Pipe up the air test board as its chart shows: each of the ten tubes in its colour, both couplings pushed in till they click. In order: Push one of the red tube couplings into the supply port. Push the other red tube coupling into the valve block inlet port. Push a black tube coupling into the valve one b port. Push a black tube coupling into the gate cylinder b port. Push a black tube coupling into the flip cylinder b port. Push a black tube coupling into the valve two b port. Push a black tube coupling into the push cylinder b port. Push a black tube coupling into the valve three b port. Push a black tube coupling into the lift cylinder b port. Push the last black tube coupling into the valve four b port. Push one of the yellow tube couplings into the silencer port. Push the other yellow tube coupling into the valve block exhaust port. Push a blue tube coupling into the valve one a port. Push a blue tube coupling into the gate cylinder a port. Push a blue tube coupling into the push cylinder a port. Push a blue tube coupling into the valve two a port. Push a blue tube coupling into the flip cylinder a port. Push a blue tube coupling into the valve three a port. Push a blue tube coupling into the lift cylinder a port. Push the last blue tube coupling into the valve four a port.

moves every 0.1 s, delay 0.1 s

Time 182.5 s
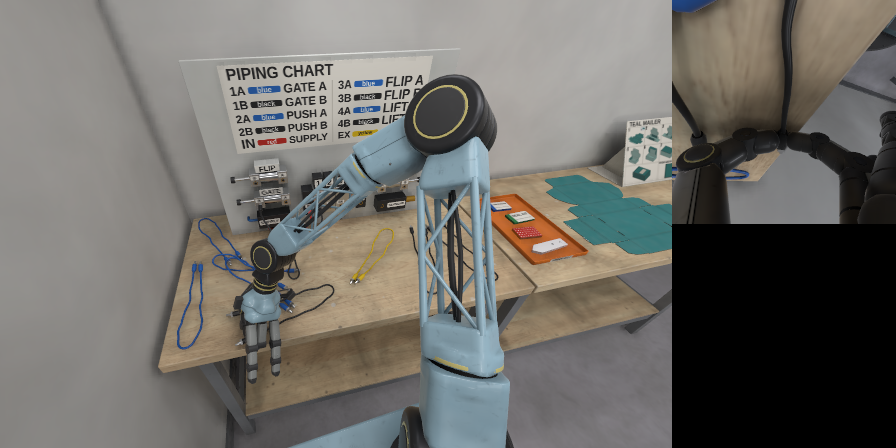C539 R439683346468590469553490416007t500482658i530615665m500513660r470615665e544541359 E484540

R500503499t500514492i500492505m500476485r500492505
Rt500516491i500492505m500474483r500492505
Rt500516490i500492505m500473482
Ri500492505r500494504
Ri500493504r500495503
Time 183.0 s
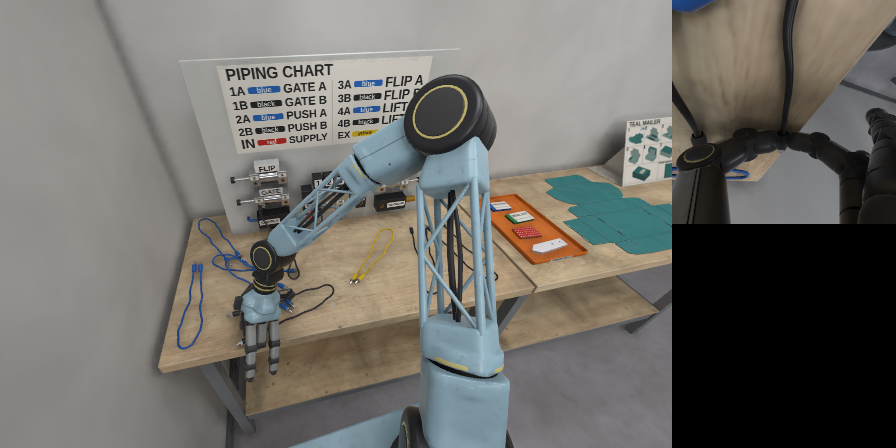C539 R438683346468590470553491416006t500483657i530603673m500513660r470604672e543541358 E484540

hold
Rr500499500
hold
R501502500i500499500r500499500
R501499500r500497501
R500492499
